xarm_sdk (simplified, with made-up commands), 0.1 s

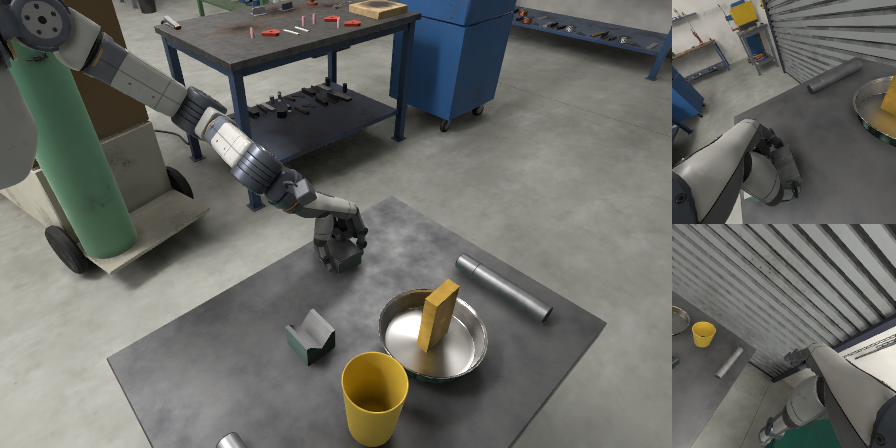R 531 18 386, 0 0 -100, 100 0 0, 96, tips 15 -12 123, 21 106 124, 4 106 125, -13 107 122, -28 104 102. L 464 436 20, 33 -2 -94, -10 -99 -2, 30, tips 15 -14 125, 15 -75 125, 6 -44 72, -10 -40 65, -21 -39 58. Camera 854 76 529, -58 50 -64, 66 75 -1
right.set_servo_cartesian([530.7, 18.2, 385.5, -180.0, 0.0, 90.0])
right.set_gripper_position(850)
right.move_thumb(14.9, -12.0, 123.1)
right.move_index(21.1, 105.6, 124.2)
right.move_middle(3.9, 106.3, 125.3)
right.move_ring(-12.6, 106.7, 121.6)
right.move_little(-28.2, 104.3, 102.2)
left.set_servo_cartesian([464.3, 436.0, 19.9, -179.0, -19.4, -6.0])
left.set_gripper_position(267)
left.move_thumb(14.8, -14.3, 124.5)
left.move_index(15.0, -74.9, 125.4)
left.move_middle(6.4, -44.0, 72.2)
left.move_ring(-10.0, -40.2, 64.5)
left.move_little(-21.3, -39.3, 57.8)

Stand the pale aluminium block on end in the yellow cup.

right.set_servo_cartesian([530.6, 18.1, 385.6, -180.0, 0.0, 90.0])
left.set_servo_cartesian([462.8, 435.4, 26.4, -179.0, -19.4, -6.0])
left.set_gripper_position(135)
left.move_thumb(16.3, -28.6, 122.2)
left.move_index(16.4, -61.1, 122.5)
left.move_middle(6.4, -44.0, 69.3)
left.move_ring(-10.0, -40.2, 61.6)
left.move_little(-21.0, -39.3, 56.5)
